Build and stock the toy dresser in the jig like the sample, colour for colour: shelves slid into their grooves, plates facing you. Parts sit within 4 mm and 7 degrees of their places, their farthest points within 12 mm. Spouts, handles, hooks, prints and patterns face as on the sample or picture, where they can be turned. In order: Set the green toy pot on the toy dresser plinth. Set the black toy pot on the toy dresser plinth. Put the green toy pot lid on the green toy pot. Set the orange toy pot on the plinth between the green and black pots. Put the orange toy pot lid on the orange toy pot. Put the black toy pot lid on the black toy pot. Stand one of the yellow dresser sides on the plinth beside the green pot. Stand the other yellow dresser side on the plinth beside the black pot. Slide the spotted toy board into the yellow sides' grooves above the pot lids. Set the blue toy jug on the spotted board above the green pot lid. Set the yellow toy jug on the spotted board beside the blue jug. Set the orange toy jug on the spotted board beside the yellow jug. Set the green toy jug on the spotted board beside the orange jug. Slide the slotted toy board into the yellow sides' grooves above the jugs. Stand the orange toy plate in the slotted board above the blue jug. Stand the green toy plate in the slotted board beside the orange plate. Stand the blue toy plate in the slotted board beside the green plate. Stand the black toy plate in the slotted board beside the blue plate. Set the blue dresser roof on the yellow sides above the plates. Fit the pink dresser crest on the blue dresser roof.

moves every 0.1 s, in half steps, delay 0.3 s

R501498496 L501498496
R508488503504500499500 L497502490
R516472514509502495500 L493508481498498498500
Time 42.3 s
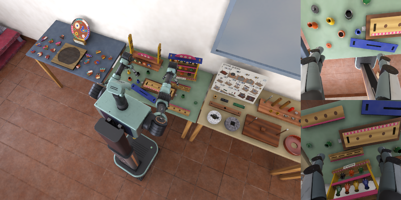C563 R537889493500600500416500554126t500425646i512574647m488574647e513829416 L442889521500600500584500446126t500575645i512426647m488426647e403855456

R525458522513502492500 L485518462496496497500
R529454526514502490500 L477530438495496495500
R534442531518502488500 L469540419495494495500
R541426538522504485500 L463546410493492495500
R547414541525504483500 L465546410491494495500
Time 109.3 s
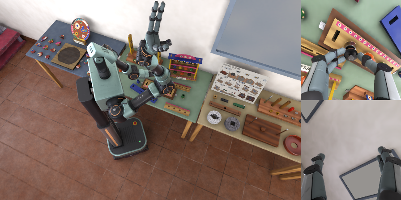C563 R505614377530408476488472595126t500425646i512574647m488574647e511743399 L527924498500600500401500489029t500524645i512479646m488479647e453836484

hold
Lt500493498i500506498m500507498
hold
L498502502
L498508502502500498500
L500512502
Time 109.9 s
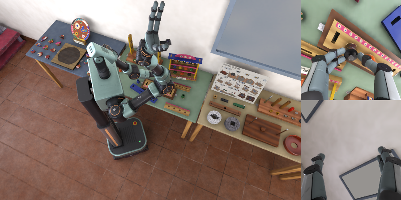C563 R504614377530407477488472595126t500425646i512574647m488574647e511743399 L527925498500600500400500490028t500524645i512479646m488479647e455835483

L498512500
L498508500
hold
hold
hold
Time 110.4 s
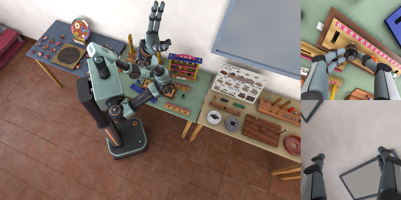C563 R504614377530407477488472595126t500425646i512574647m488574647e511743399 L527928498500600501401501490028t500525645i512479646m488479647e457834484

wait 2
L498500500t500495499i500504499m500505498
Lt500498500i500501500m500502500
Lt500501500i500499500m500499500
L496496499t500502500i500498500m500498500
L496484499t500503500i500497500m500496500
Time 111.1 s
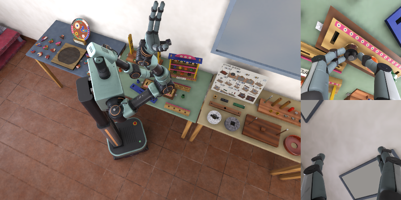C563 R504614377530407477488472595126t500425646i512574647m488574647e511743399 L527929498500600501400501490028t500525645i512479646m488479646e457833484

L498468502t500504500i500496500m500495500
L499448508500502498500t500506500i500492500m500491500
L495438521500504500500i500492500
L487438551502510500500
L477444575502516498500
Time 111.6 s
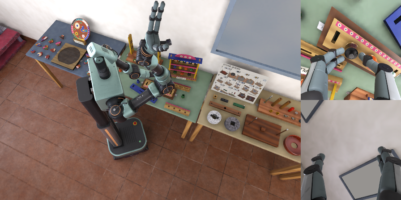C563 R505614377530407477488472595126t500425646i512574647m488574647e511743399 L527926498501600501400501490035t500528646i512476646m488476647e455835484

L471448591502518498500
L468450596504520499500
L468452596505520497500
L464452596505520497500
L464454592507520497500
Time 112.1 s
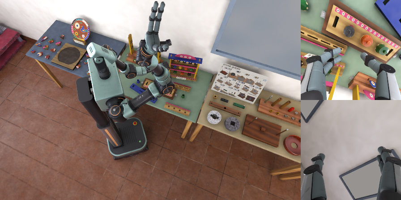C563 R504614377530407477488472595126t500425646i512574647m488574647e511743399 L523911513502600503400502501047t500533646i512468646m488468647e446839490

L466454594507522497500
L464454594507520497500
L466452596508520497500
L466452596508520497500
L468454592507520495500
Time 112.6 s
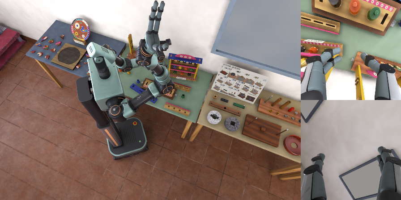C563 R504614377530407477488472595126t500425646i512574647m488574647e511743399 L515899539506600507402505520048t500533646i512468646m488468647e437839507

L475458591507518495500
L482464582507514497500
L494476558504508499500
L503486537
L502494516
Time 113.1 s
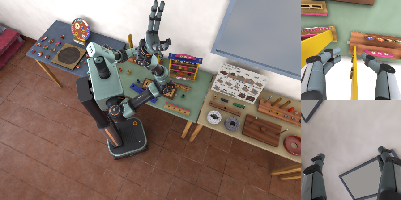C563 R504614377530407477488472595126t500425646i512574647m488574647e511743399 L507887565511599512408506538048t500533646i512468646m488468647e428832525

L500496502502500500500
hold
hold
hold
hold
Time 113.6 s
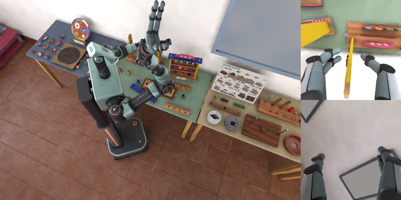C563 R505614377530407477488472595126t500425646i512574647m488574647e511743399 L507884575512598513409506542048t500533646i512468646m488468647e429828529

hold
hold
hold
L499496496
hold
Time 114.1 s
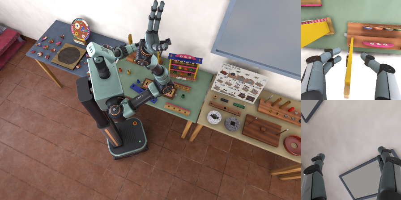C563 R504614377530407477488472595126t500425646i512574647m488574647e511743399 L506884575512598514409506542048t500533646i512468646m488468647e429828529

hold
L505496509t500494500i500505500m500505500
L513496522
L520496541498502500500m500505500
L525498552t500494500i500505500m500505500
L521496548500500500500t500494500i500505500m500505500
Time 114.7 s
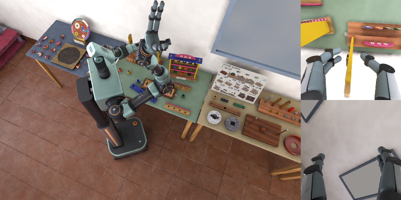C563 R504614377530407477488472595126t500425646i512574647m488574647e511743399 L507884576512598514409506542044t500531646i512470646m488470647e430828529

L512498528t500494500m500505500
L502496512t500494500i500504500m500505500
Lt500494500i500504500m500505500
Lt500494500i500504500m500505500
Lt500494500i500504500m500505500
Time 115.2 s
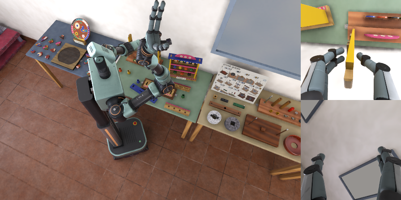C563 R505614378530407477488472595126t500425646i512574647m488574647e511743399 L513884587512599512409506542028t500522646i512476646m488477647e441820532

Lt500494500i500504500m500505500
Lt500494500i500504500m500505500
Lt500494500i500504500m500505500
Lt500499500i500504501m500501500
Li500504500
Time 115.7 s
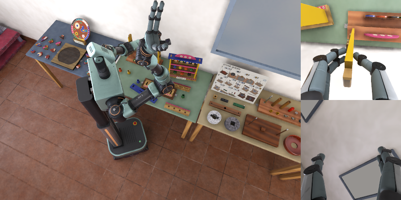C563 R504614377530407477488472595126t500425646i512574647m488574647e511743399 L512884587512598513409506542013t500513646i512482646m488484647e441820532

Lt500494497i500503499m500505498
Lt500484493i500508496m500512496
L498494498t500476487i500514493m500518492
L499484496t500475486i500517492m500520491
L499470496
